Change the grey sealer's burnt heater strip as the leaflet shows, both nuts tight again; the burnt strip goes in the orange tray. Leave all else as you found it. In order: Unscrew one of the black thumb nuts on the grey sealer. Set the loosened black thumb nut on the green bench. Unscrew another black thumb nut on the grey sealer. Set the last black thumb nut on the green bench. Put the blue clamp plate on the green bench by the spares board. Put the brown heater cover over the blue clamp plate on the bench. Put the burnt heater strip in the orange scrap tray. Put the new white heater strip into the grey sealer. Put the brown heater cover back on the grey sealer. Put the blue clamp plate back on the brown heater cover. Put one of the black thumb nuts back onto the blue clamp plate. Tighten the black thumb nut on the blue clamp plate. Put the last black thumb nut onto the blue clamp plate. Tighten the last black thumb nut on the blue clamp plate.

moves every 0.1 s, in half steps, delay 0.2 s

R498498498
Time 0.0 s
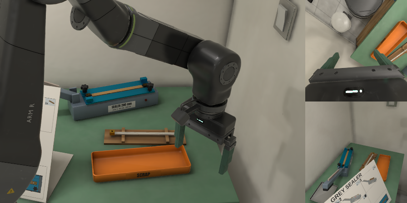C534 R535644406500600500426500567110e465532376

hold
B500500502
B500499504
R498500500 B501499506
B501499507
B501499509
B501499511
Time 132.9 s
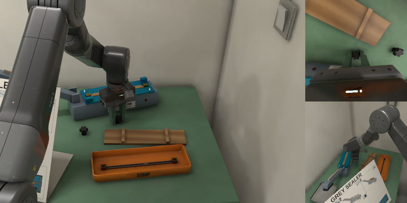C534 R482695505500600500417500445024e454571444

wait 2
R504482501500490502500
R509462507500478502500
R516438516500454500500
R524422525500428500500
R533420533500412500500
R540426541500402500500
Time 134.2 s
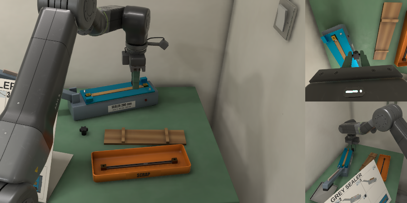C534 R499666523500600500534500406024e462575445

R543514544500452500500
R522520523502476500500
R507518505
R500508498
R500502498
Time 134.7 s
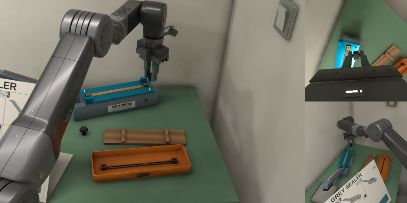C534 R509669534500600500569500428024e467592452

hold
hold
R500510498
R500520498
R500526498
R498524498
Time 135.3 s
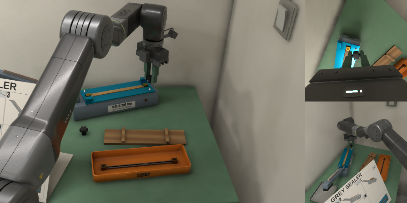C534 R509672534500600500569500427024e468594453

R498518498
R500510498
R500504498
R500502498
hold
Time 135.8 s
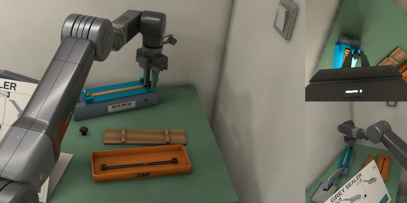C534 R509677534500600500569500427024e468595454

R500500498
R500500498
R500502498
hold
R500500498
hold
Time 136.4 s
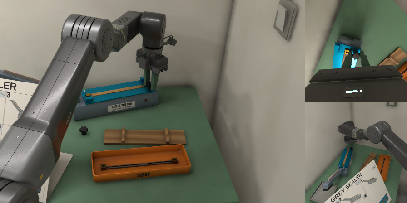C534 R509678534500600500569500427024e468596454

hold
R500500498500522500500
R500500498500548500500
R500500498500574500500
R500500498500594500500
R500500498500602500500
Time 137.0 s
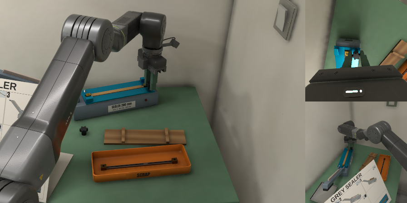C534 R509678534500600500540500408024e468596454

R500500498500604500500
R500500498500604500500
R500500498500604500500
R500500500500604500500
R500500500500604500500
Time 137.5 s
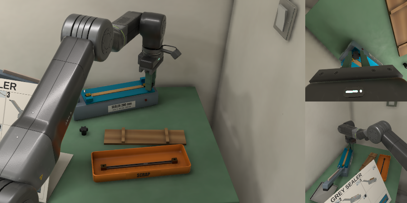C534 R509678534500600500445500417024e468596454

R500500500500604500500
R500500500500604500500
R500500500500604500500
R500500500500606500500
R500500500500606500500
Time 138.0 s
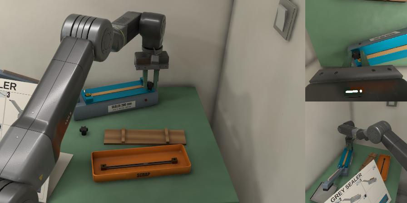C534 R509678534500600500400500502024e468596454

R502500500500604500500
R502500500500604500500
R502500500500604500500
R502500500500604500500
R502500500500604500500
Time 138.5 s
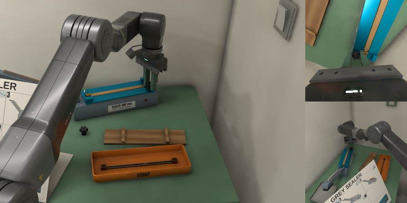C534 R508678534500600500449500586024e468596454

R502500500500604500500
R502500500500604500500
R502500498500606500500
R502500498500606500500
R502500498500604500500
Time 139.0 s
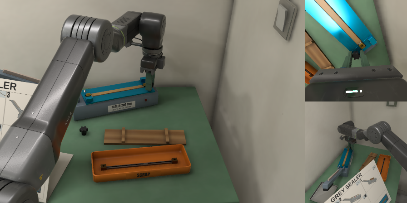C534 R508678534500600500546500589024e468596454

R502500498500600500500
R502500498500582500500
R502500498500558500510
R502500498500532500508
hold
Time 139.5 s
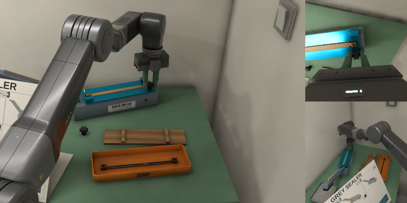C534 R508678534500600500595500531024e468596454

hold
hold
hold
R498496498500496500500
R498496498500478500500
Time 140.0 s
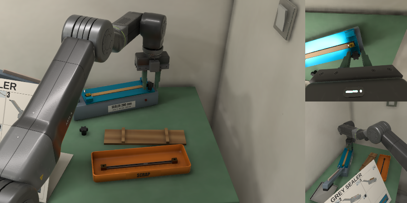C534 R509678534500600500598500522032e468596454

R500498498500454500500
R500498498500426500500
R499498496500404500500
R499498496502398500500
R500498498502396500500
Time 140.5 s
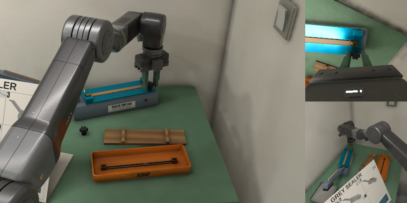C534 R509678534500600500578500562032e468596454

R500498498500396500500
R500498498500396500500
R500498498500396500500
R500498498500396500500
R500498498500394500500
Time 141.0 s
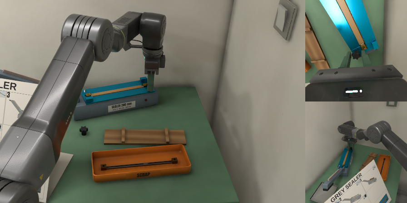C534 R509678534500600500480500598032e468596454

R500498498500394500500
R500498498500396500500
R500500498500396500500
R500500498500396500500
R500498498500396500500
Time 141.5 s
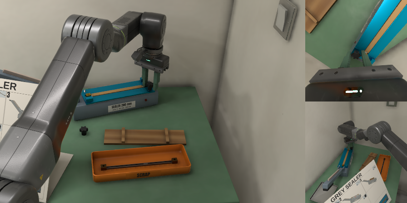C534 R509678534500600500406500534032e468596454

R499498496500396500500
R499498496500396500500
R500498498502396500500
R498498498502396500500
R500498498500396500500
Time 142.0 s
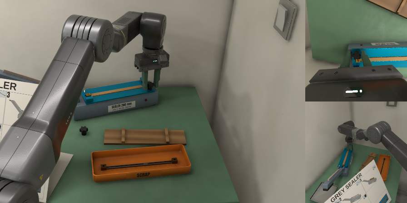C534 R509678534500600500421500439032e468596454

R500498498500396500500
R500498498500396500500
R500498498500396500500
R500498498502396500500
R500500498502398500500
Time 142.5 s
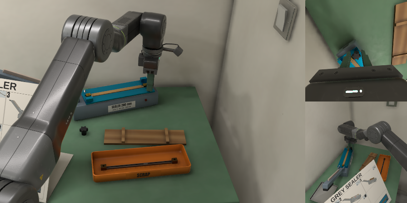C534 R509678534500600500499500400032e468596454

R500498498500418500500
R500498498500442500500
R500498498500468500500
hold
hold
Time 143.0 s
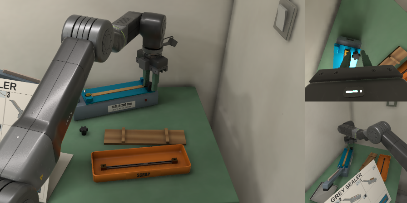C534 R509678534500600500569500428032e468596454

R498498498500500500468
hold
hold
hold
hold
hold
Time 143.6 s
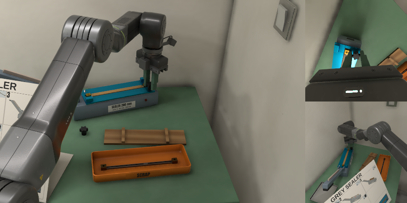C534 R509678534500600500570500428024e468596454

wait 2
R500498498502524500500
R500498498502550500500
R500498498500574500500
R500498498500594500500
R500498498500602500500
R500498498500604500500
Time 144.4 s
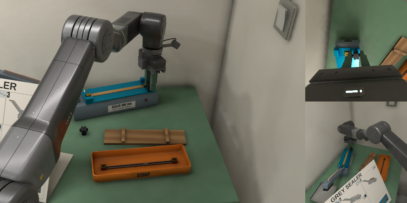C534 R509678534500600500532500405024e468596454

R500498498500604500500
R500498498500604500500
R500498500500604500500
R500498500500606500500
R500498500500606500500
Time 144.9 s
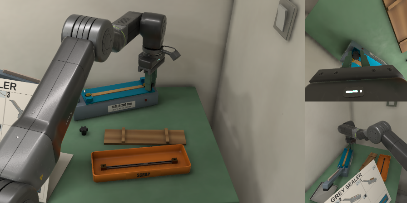C534 R509678534500600500445500416024e468596454

R500498500500604500500
R500498500500604500500
R500498500500604500500
R500498500500604500500
R502498500500604500500
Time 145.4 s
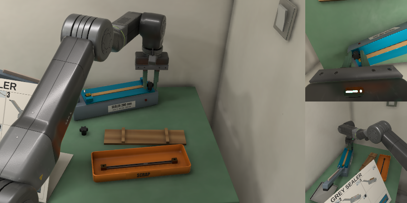C534 R508678534500600500401500512024e468596454

R502498500500604500500
R502498500500606500500
R502498500500606500500
R502498500500604500500
R502498500500604500500
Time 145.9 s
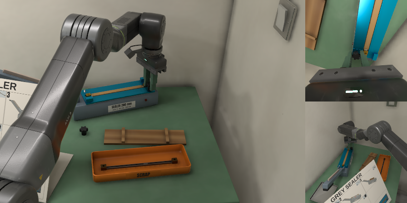C534 R508678534500600500458500591024e468596454

R502498500500604500500
R502498498500604500500
R502498498500604500500
R502498498500606500500
R502498498500602500500
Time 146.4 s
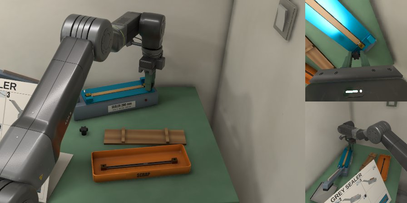C534 R508678534500600500545500589024e468596454

R502498498500582500500
R502498498500558500510
R502498498500532500508
hold
hold
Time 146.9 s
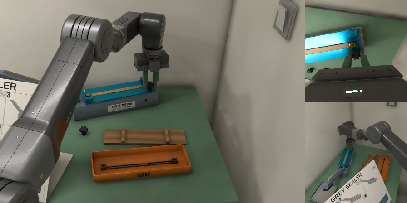C534 R508678534500600500597500524024e468596454

hold
R499498496
R499498496500496500500
R500498498500476500500
R500498498500454500500
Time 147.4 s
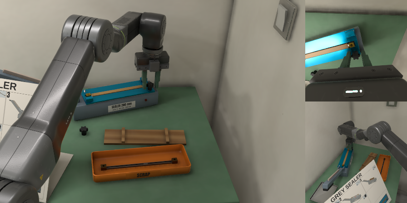C534 R509678534500600500597500522032e468596454

R498498498500428500500
R498498498500406500500
R500498498500396500500
R500498498500394502500
R500498498500396502500
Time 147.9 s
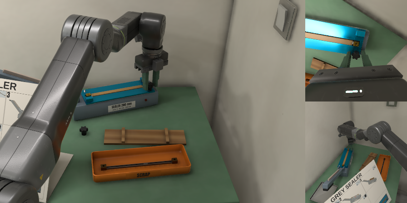C534 R509678534500600500572500569032e468596454

R499498496500396500500
R499498496500396500500
R500498498500396500500
R500500498500396500500
R500498498500396500500
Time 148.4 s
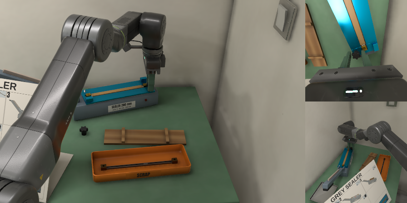C534 R509678534500600500479500598032e468596454

R500498498500396500500
R500498498500396500500
R500498498500396500500
R500498498500396500500
R500498498500394500500
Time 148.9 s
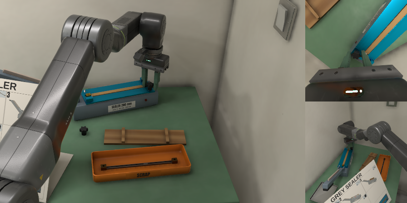C534 R509678534500600500403500525032e468596454

R500498498500394500500
R500498498500396500500
R499498496500396500500
R499498496500396500500
R500498498500396500500
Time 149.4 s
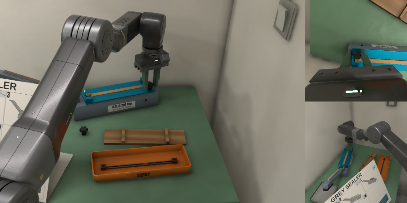C534 R509678534500600500428500431032e468596454

R500498498500396502500
R498500498500396502500
R500500498502396500500
R500498498502400500500
R500496498500418500500
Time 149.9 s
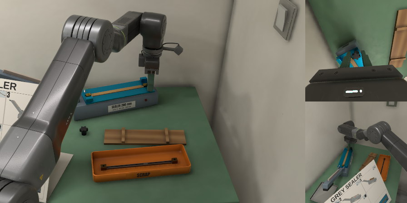C534 R509678534500600500520500402032e468596454

R500498498500442500500
R500500498500468500500
R500498498
hold
R500498498502500500468
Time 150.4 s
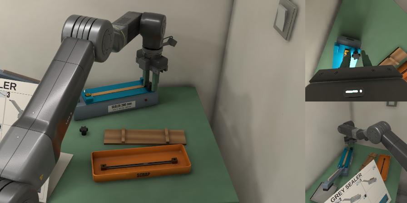C534 R509678534500600500569500428032e468596454

hold
hold
hold
hold
hold
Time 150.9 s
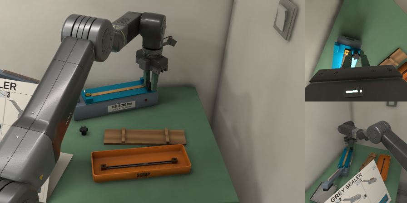C534 R509678534500600500570500428024e468596454

R500498498500524500500
R500498498500550500500
R500498498500574500500
R500498498500594500500
R500498498500602500500
R500498498500604500500
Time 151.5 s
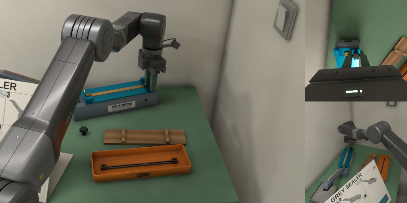C534 R509678534500600500541500409024e468596454

R498498498500604500500
R498498498500604500500
R500498500500604500500
R500498500500606500500
R500498500500606500500
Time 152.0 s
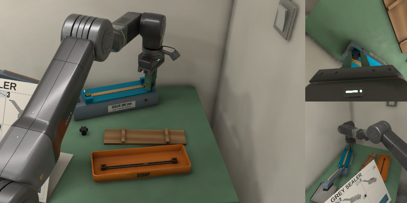C534 R509678534500600500437500422024e468596454

R500498500500604500500
R500498500500604500500
R500496500500604500500
R500496500500604500500
R500496500500604500500
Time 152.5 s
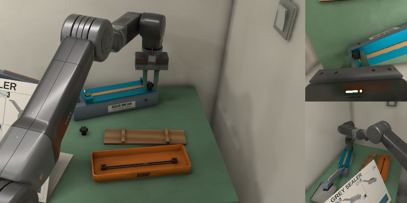C534 R509678534500600500400500502024e468596454

R502496500500604500500
R502496500500606500500
R502496500502606500500
R502496500500604500500
R502496500500604500500
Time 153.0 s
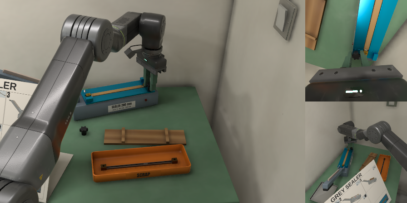C534 R508678534500600500458500591024e468596454

R502496500500604500500
R502496500500604500500
R504496497500604500500
R502496498500606500500
R502496498500602500500
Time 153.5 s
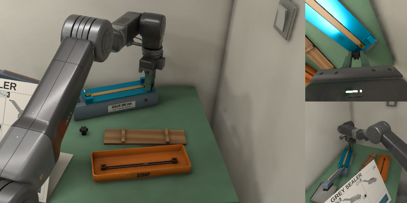C534 R508678534500600500545500589024e468596454

R502496498500582500500
R502496498500558500510
R501496496500532500508
hold
hold
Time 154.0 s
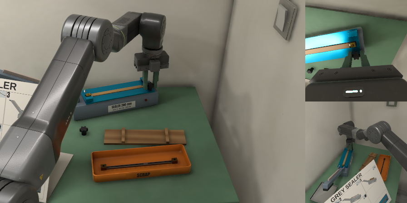C534 R508678534500600500596500527024e468596454

hold
R500498498
R500500500500496500500
R500500498500478500500
R499498496500454500500
